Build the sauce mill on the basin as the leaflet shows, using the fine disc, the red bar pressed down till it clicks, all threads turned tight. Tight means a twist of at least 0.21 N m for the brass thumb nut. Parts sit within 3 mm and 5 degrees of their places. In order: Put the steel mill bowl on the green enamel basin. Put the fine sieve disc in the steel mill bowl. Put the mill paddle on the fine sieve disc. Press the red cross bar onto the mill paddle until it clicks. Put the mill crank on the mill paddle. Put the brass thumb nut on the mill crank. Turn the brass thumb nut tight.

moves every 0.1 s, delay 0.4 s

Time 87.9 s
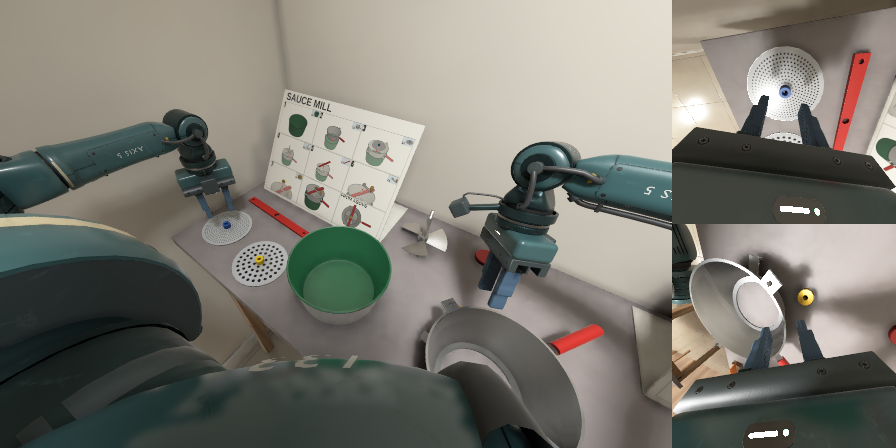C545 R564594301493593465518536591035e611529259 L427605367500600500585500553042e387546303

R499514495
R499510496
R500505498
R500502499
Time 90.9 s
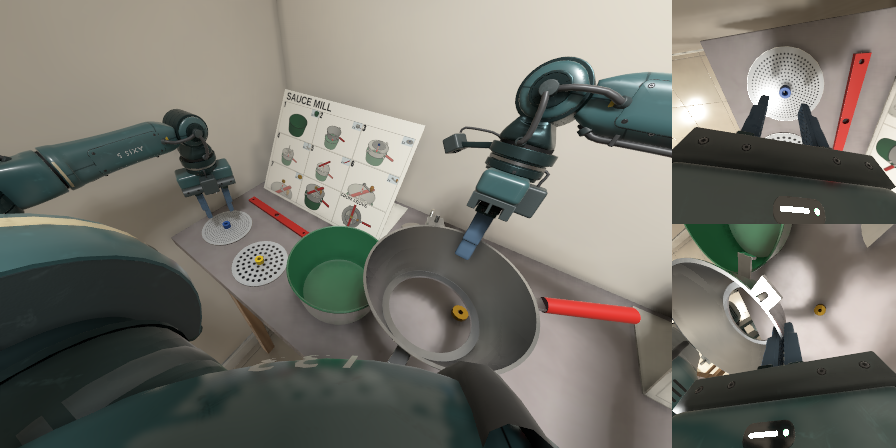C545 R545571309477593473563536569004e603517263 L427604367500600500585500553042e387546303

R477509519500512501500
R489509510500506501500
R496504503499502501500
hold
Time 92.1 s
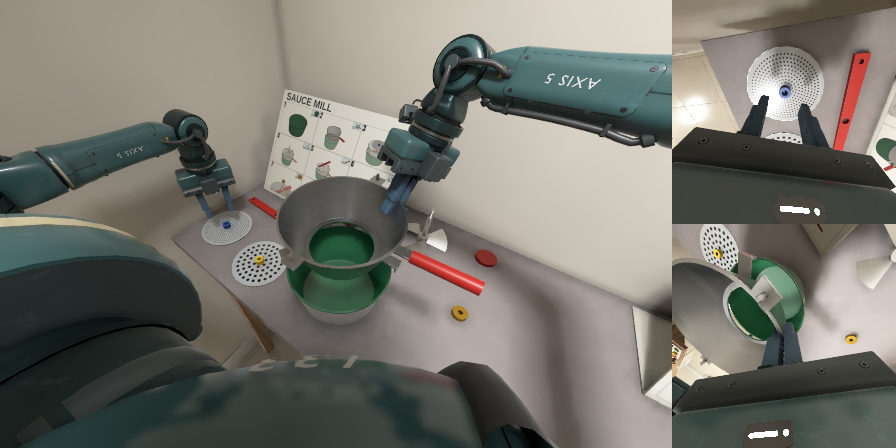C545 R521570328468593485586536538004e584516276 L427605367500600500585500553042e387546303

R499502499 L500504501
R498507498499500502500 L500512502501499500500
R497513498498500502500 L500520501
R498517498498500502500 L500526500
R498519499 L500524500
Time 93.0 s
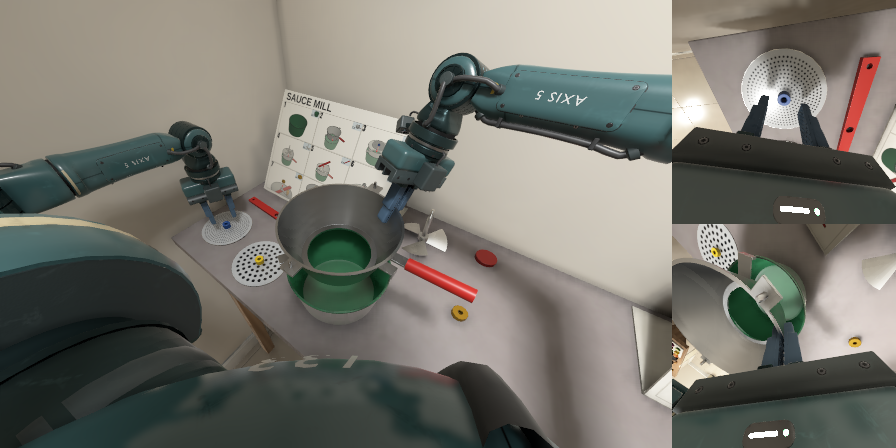C545 R521574327466593484585537537004e585519276 L427610368500600500584500554042e388549303

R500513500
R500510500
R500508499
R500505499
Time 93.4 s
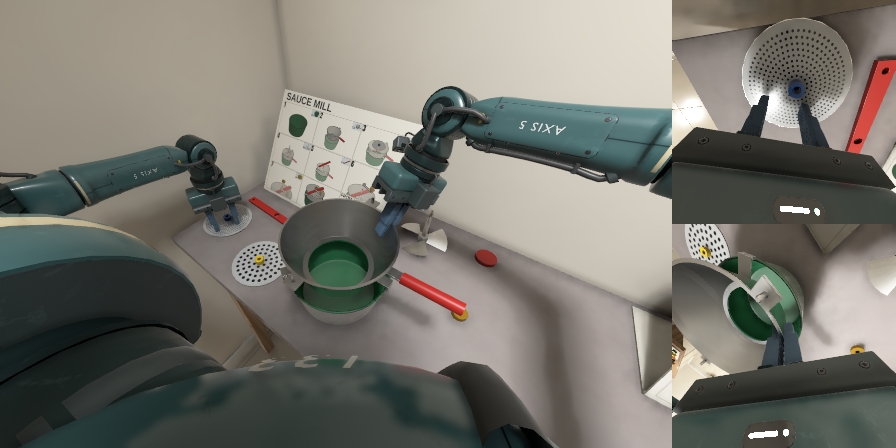C545 R520584327466593484585538537004e585524277 L427618368500600500584500554042e388552304

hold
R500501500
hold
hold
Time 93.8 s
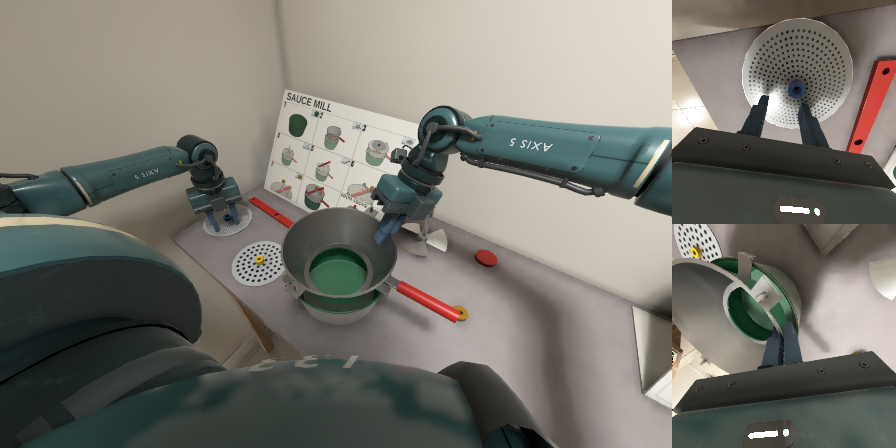C545 R520589327466593484585538537004e585526278 L427618368499600500584500554042e389552304

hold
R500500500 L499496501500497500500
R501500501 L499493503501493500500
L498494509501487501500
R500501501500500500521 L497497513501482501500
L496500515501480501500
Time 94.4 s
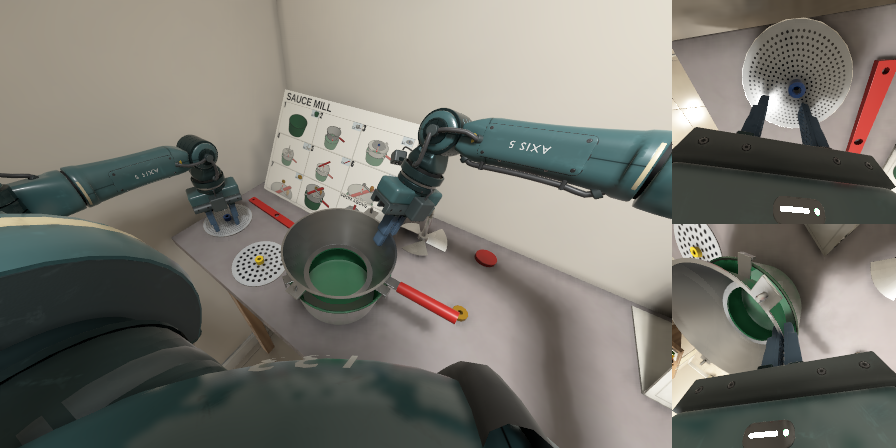C545 R520589327465592483585538537004e585527278 L427617368499600500584500554042e389552304

L496501514502482501500
L498505509501488501500
R500498500 L499507504501494501500
R503493501 L500506501
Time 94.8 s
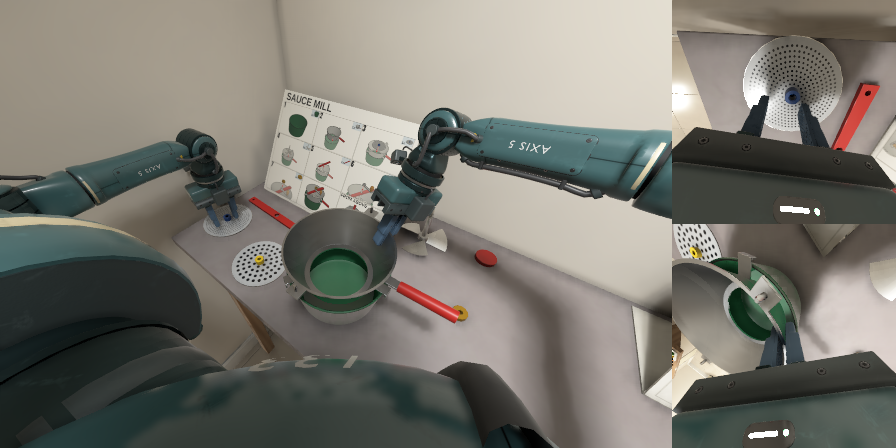C545 R520589327465592484585538537007e585527278 L426615371499600501574500568042e390554305

R506485503 L500502500500499500500
R512474506501500499500e501483496 L500500500
R519468511503501497516 L500500500500500500500
R531477519506503493500
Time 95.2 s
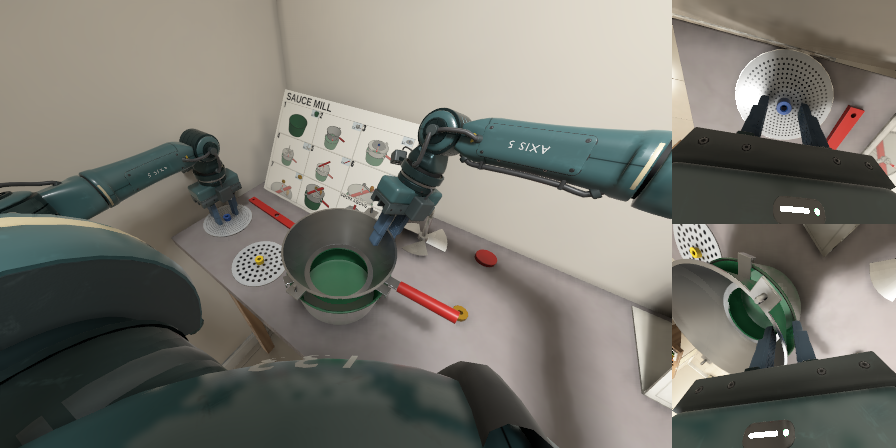C545 R520589327465592483585538537025e585527278 L425617375497600502559500580042e392558307

R542491527509505490500 L500500500
R547506532511506488500
R546515533512506488500
R543522531512505488500
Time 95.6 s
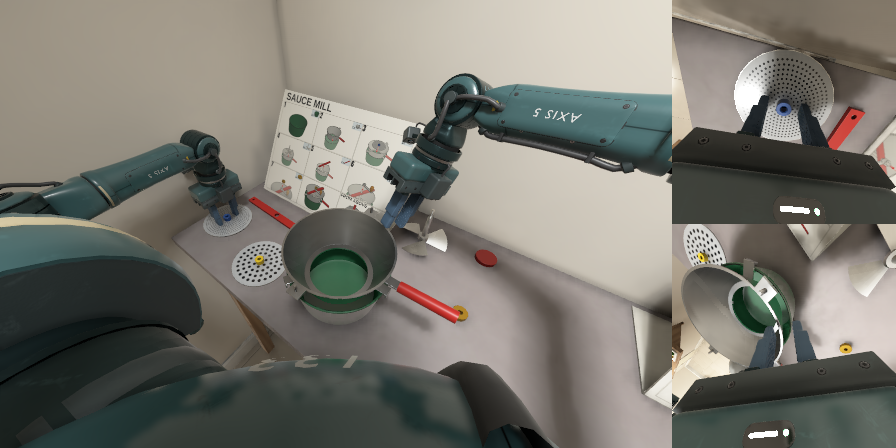C545 R527579331468594487586535537030e586521276 L425618375498600502559500581042e393558307

R539525527512505489500
R529522520510504492500
R518516512506503495500
R508508506503501497500
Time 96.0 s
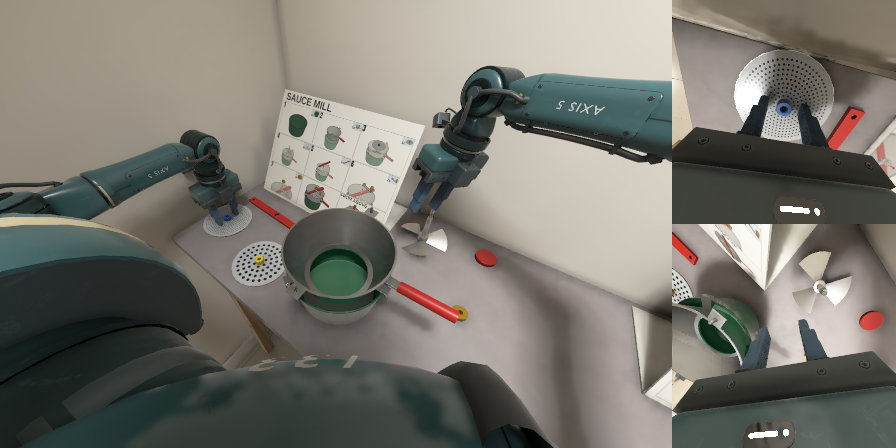C545 R545582344483599504593514534041e587519275 L425617375497600502559500581042e392558307

hold
R499500500
hold
hold
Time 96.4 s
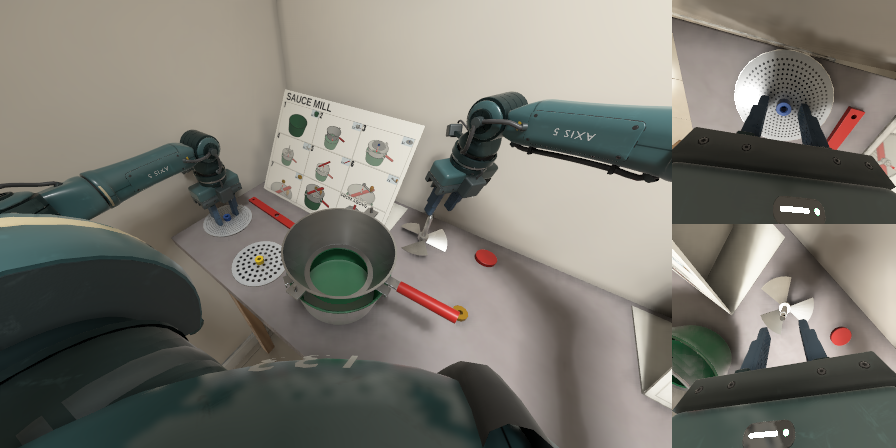C545 R556590352494599516595501530041e589522275 L425617375497600502559500581042e392558307

hold
L500500500500500500460
L500500500500500500460
L500500500500500500462
hold
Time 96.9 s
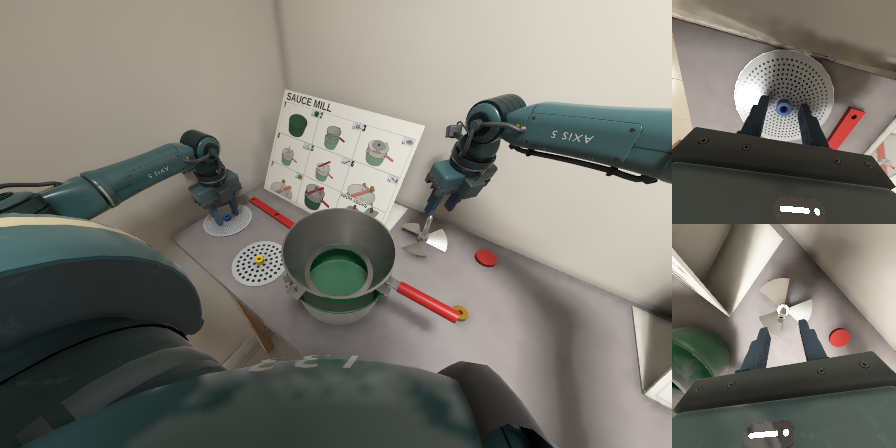C545 R556590352495598517595500530041e589522275 L425618375497600502559500581042e392558307

hold
hold
L500496500
L501489500500501500500
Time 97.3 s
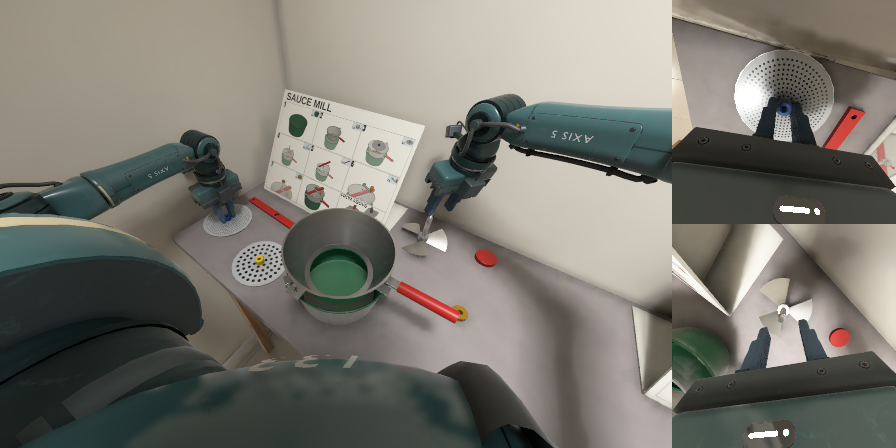C545 R556590352495598517595500530041e589522275 L425618375497600502559500581020e392558307

L505477500500505500500
L512465500501511499500
L519456499502515499500
L525454496502518498500
L531456493503519498500
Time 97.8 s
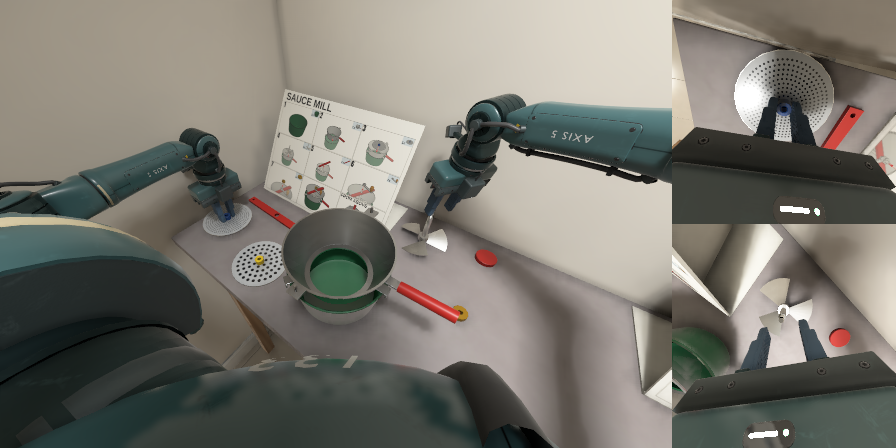C545 R556590352495598517595500530041e589522275 L425616375497600502560500580019e392558307

L535459489504520497500
L538463486504520498500
L540467484504520498500e508498510
L542471481504519499500e510496512
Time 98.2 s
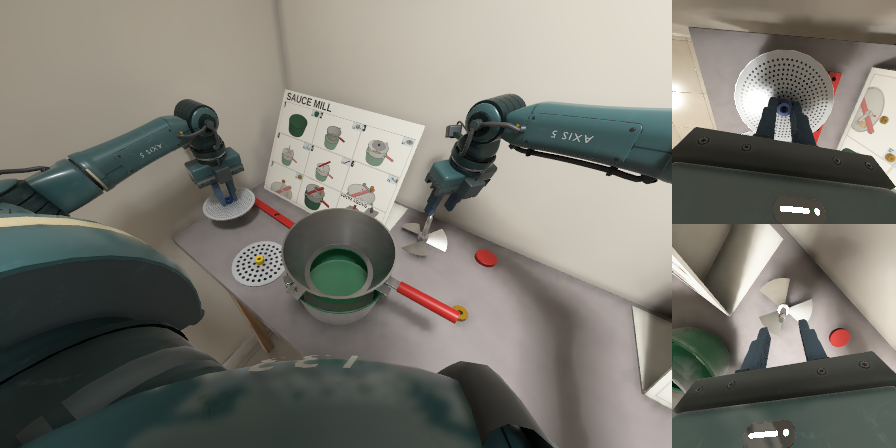C545 R556590352495598517595500530041e589522275 L432599374499600505574497567019e392554308

L542473478503519499500e512493514
L543477475502519500500e514491516
L543481473501519501500e517490518
L543484471500520502500e521490520
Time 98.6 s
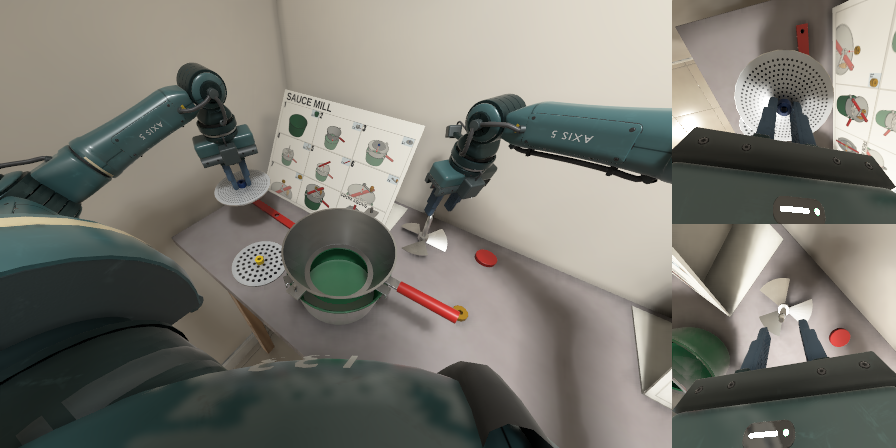C545 R556590352495598517595500530041e589522275 L447583369504599511590492542019e395554312

L543487469499520503500e523488521
L542491466497519504500e527485522
L541494464496519504500e529483521
L539498462496519504500e527481518
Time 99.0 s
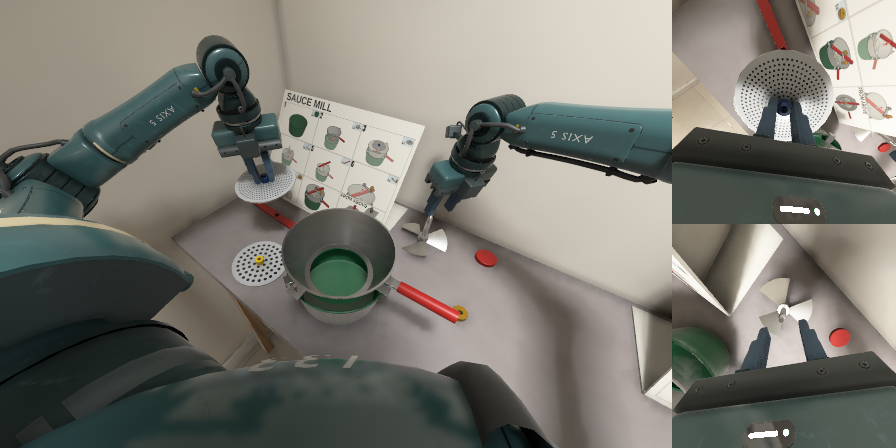C545 R556590352495598516595500530041e589522275 L465574358507599514598491516019e401550318

L536502460496519503500e528480516
Re500500500 L533507458496519502500e526480513
L528513457497519502500e526487511
L522517463498517501500e522497509
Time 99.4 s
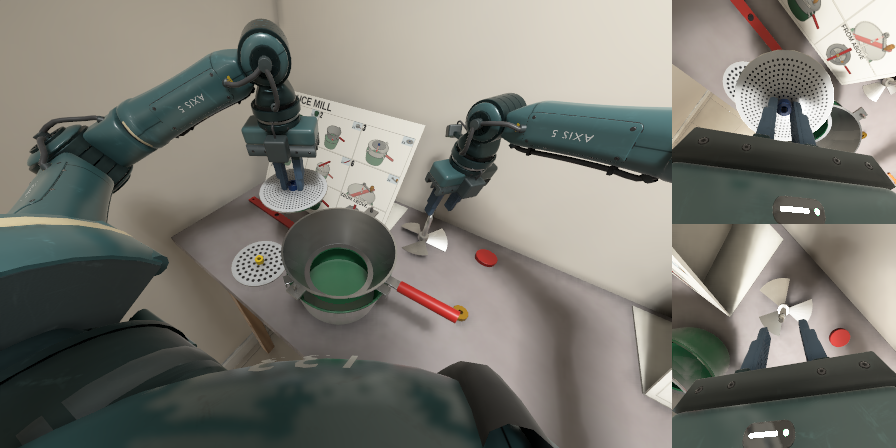C545 R556590352495598517595500530041e589521275 L482569344504600509599497487019e412544327

L514525474498511500500e514507505
L507530486498506500500
L502532494499503500500
L501529497
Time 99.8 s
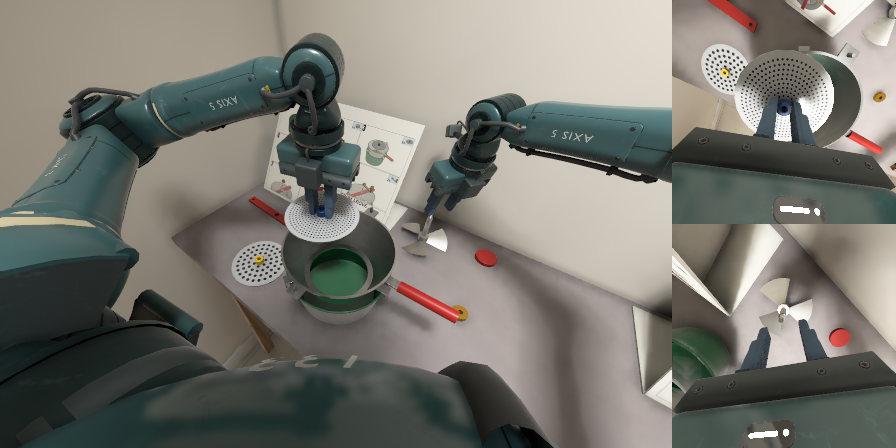C545 R556590352495598517595500530041e589522275 L496573326501600504592501461019e423537333

L500524499
L500516500
hold
hold
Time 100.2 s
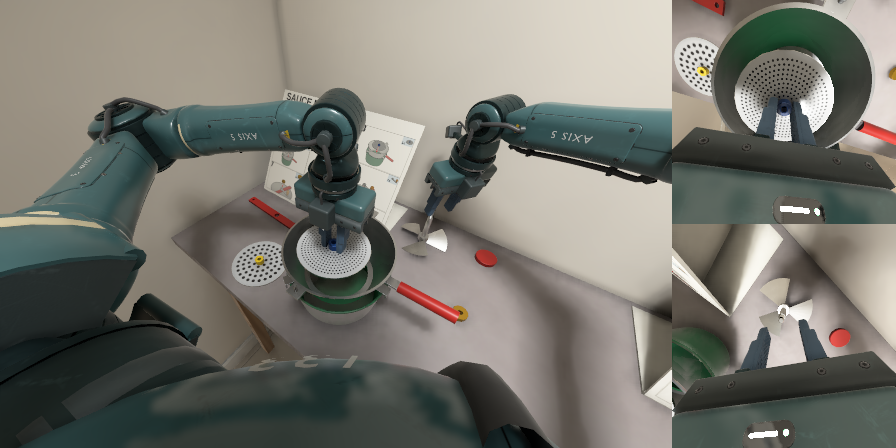C545 R556590352495598517595500530041e589522275 L500584319501600501587500450019e427541335

hold
hold
hold
hold
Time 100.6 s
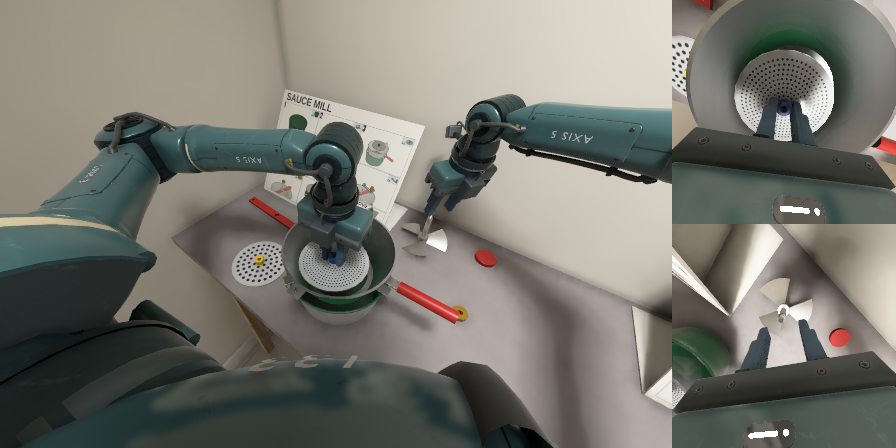C545 R556590352495598517595500530041e589522275 L500592318501600501587500450019e427545334

hold
R498506501 L503506500501500500500
R496514503500501500500 L506511500502500500500
R496523505 L507516500
R498528505 L504516500501500500500
R499528504 L502514500
R499524504 L500510500
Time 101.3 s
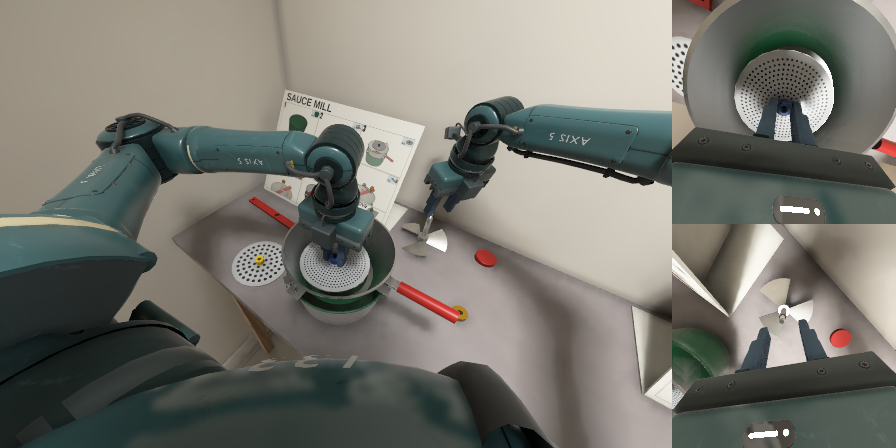C545 R555592352495598517595500530041e588522275 L501593318501600502587500450019e427545334

R499518503 L500505500
R499513502
R500508501
hold
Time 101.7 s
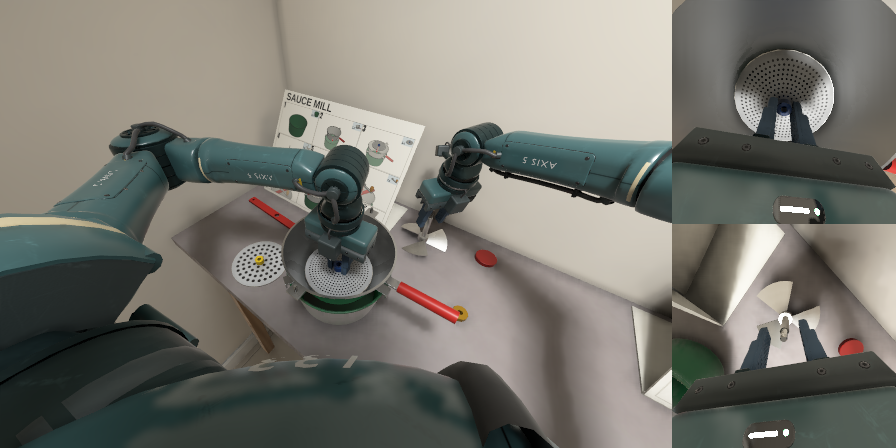C545 R554603354495598516596500529041e586529278 L503599318501600504587501450019e429548335

hold
hold
R500500500500500500460 L500501500500500500516
hold
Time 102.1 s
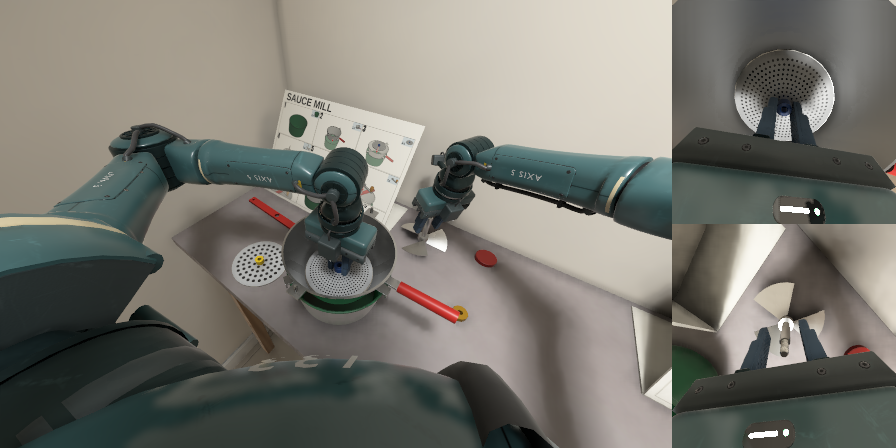C545 R554607355495598517596500529041e585532279 L503599318502600503587500450019e429549334

L500500500
L500498499
L500491499
R500500500 L500482500
L500470500
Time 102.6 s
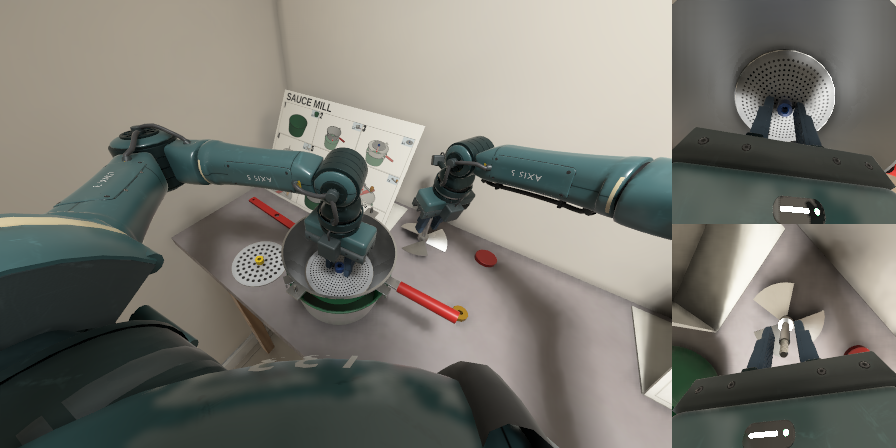C545 R554607355495598517596500529025e585532279 L503599319502600503587500450033e429549334

R500499500 L500460500
R500492500 L499454502500498500500
R500483498 L495455507500494500509e499477501
R502469494500499500500 L485464519499486500500
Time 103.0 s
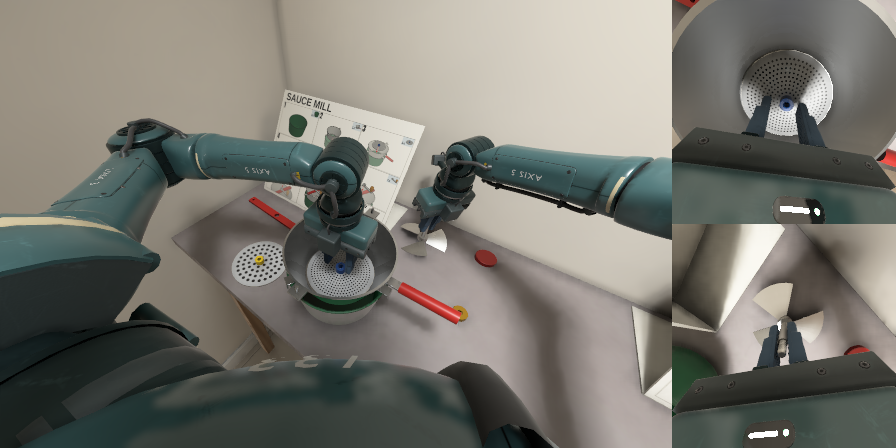C545 R554607355494598517596501529011e585532279 L502594318502600503587500450035e429547335

R502457489500498500500 L476474532499478500500
R501450485500497500500 L469488541499475500500
R498449482500497500500 L467498544500474500500
R493451478500497500500e508466484 L467508544500475500500
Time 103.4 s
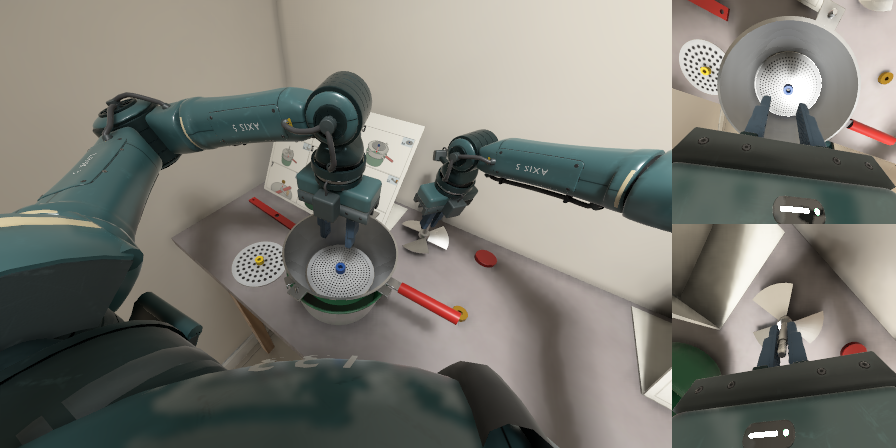C545 R554603354495598517596500529011e585531278 L501576320501600504589500455041e429539335

R488453475499498500500 L467514544500475500500e474505487
R481457473499498500500 L468519543500474500500e478505488
R474462471499497500500 L469522542500474500500e482504489
R467470470499497500500 L470527540500475500500
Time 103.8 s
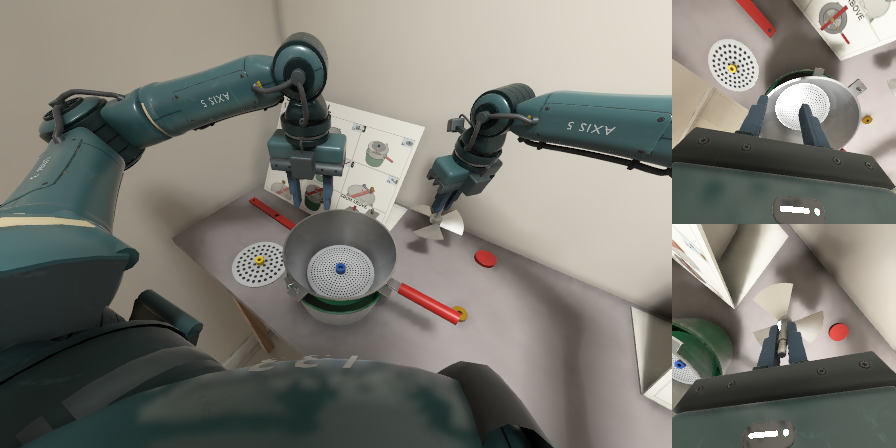C545 R554583348494598517594500533011e591519273 L489572337501600503599500490044e417537331

R461476470500497500500 L471529538500475500500
R456484471500497500500 L472533536500475500500
R453490473500497500500 L474537534500475500500
R451496477499498500500 L477540531501475501500
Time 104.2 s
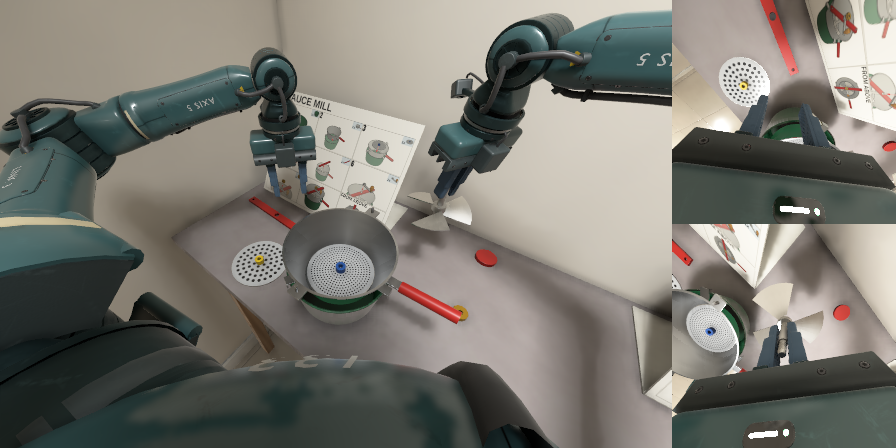C545 R546565336494599516593500537011e592505266 L476580356500600501596499526044e408539325

R450501480499497500500 L481539527501477501500
R448506485500497500500 L486531519501482500500
R449510490500497500500 L491521512501488500500
R456515497500498500500 L497510506
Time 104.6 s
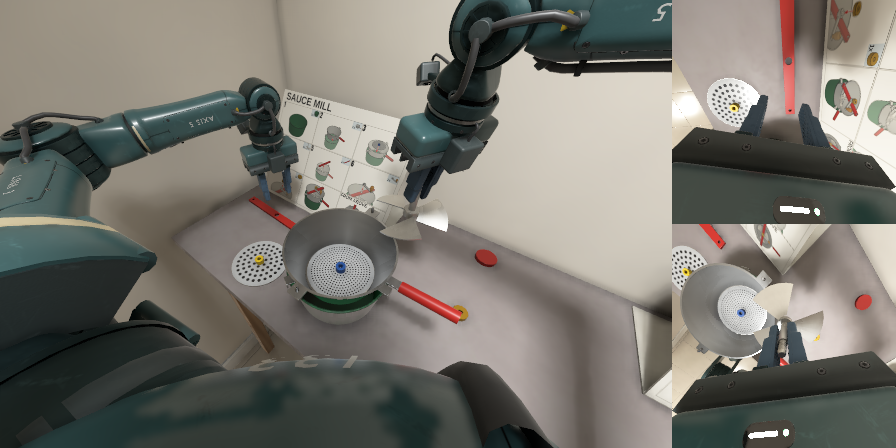C545 R528559324494599516592499540011e587498264 L464594371500600500581500559044e406542323

R468520502e472506513 L500503502500499500500
R482527503500499501500e483509510 L501500500500500500500
R492530501
R498527500
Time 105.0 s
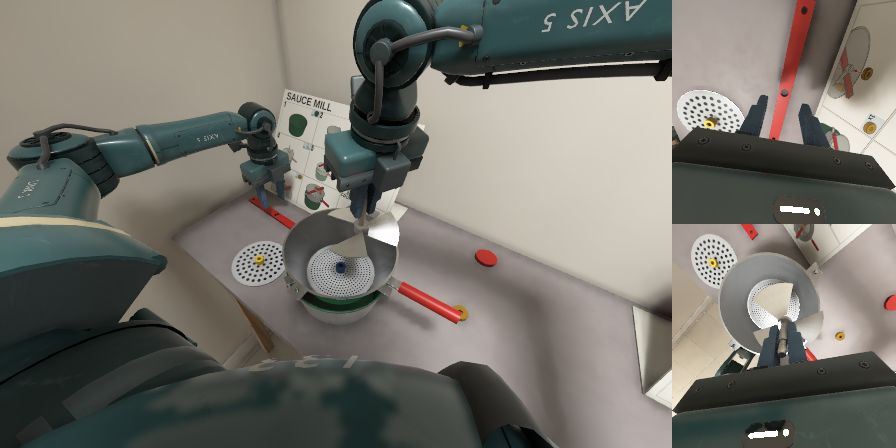C545 R507562318494599515590499544011e575496269 L459605378500600501564500576044e407546324

R500520500
R500511500
hold
hold
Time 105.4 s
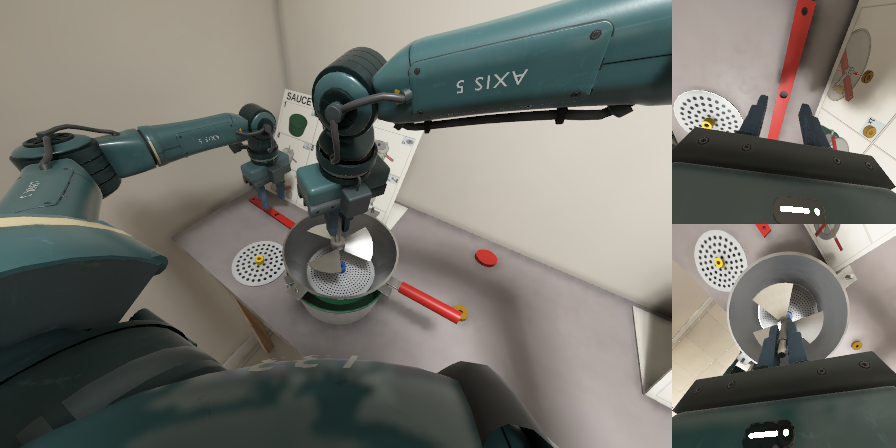C545 R500574319493599515590500545011e566499274 L459606378500600501564500577044e407546324

hold
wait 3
R502504500 L500505499
R503510499 L501511499499500500500
R503515499 L501519499
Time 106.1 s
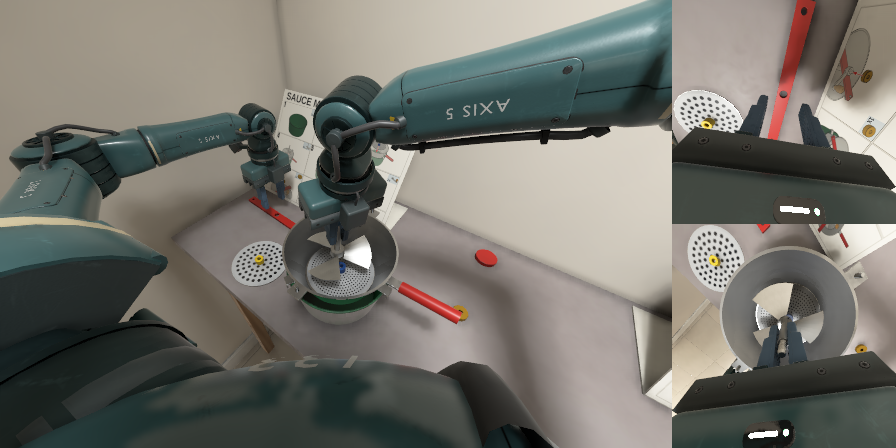C545 R500578319493599515589500545011e566502275 L459606378500600501564500577044e407546324

R503517500 L501523500
R501515499 L499522500
R500511499 L499518500
R500508500 L500513500
R500507500 L500510499
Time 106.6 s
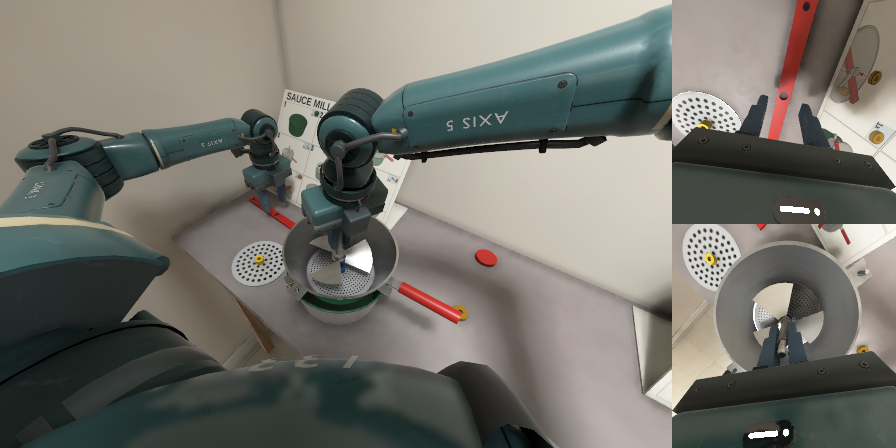C545 R501581319493599515590500545011e567503276 L459610378500600500564500577044e407547324

L501506500
hold
R501501501499500500500 L500503500
hold
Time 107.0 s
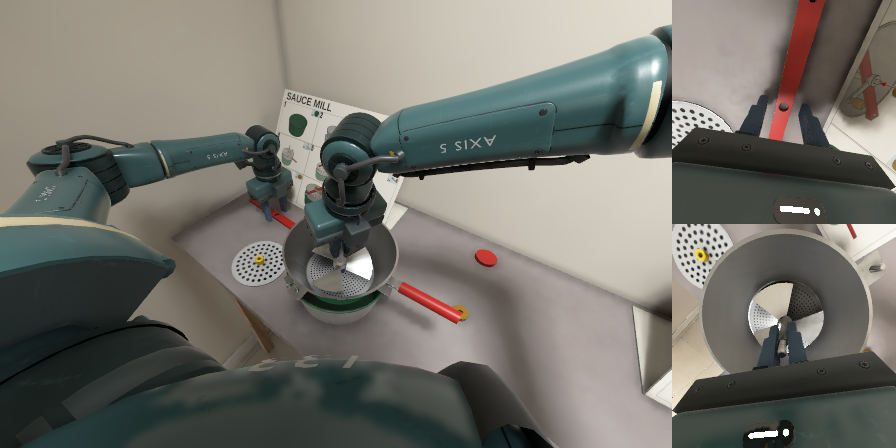C545 R501587319493599515589500545011e566505277 L459618378500600500564500577044e408550324

hold
hold
R500501501500500500516 L500503500500500500460
L500503500500500500460
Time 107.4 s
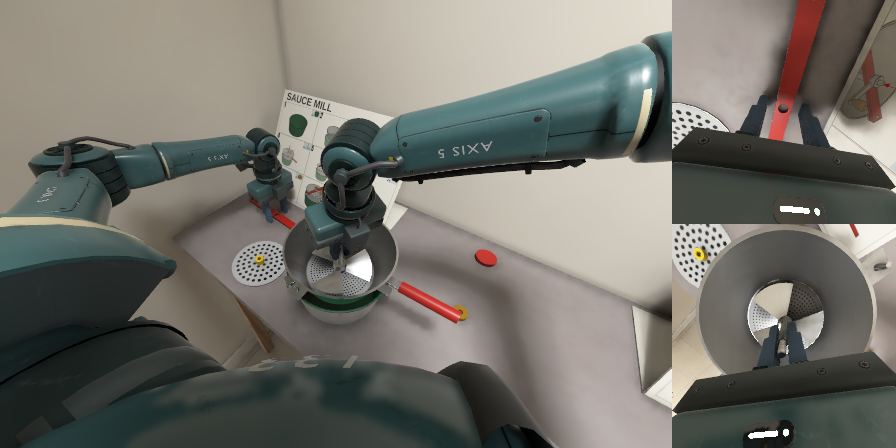C545 R501588319493599514589500545011e566506277 L459618378500600500564500577044e408550324

R500500500 L500503499499500501460
L498503497499500501467
hold
hold
